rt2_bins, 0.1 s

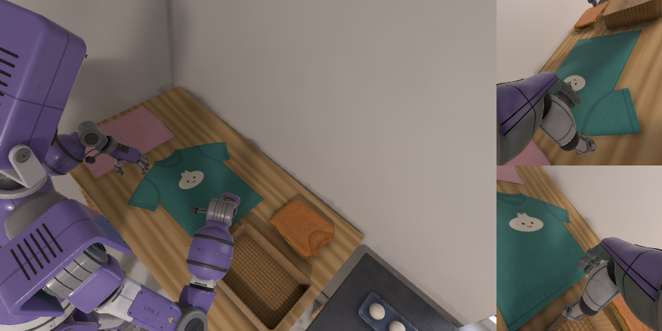R 459 -172 934, 1 -1 -100, 88 48 0, 67, tips 15 7 125, 21 89 126, 4 90 125, -12 90 122. L 341 206 893, 0 0 -100, -82 58 0, 65, tips 15 -9 125, 21 -89 126, 4 -88 125, -12 -89 121. Base. Camera 43 -526 1888, 52 37 -77, 70 -70 13

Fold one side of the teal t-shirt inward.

0 124 131 124 128 129 140 84 128 125 128 128 128 128 128 127 128 128 127 128 126 124 125 128 128 123 87 128 128 128 128 129 128 128 128 128 128 128 128 128 128 128
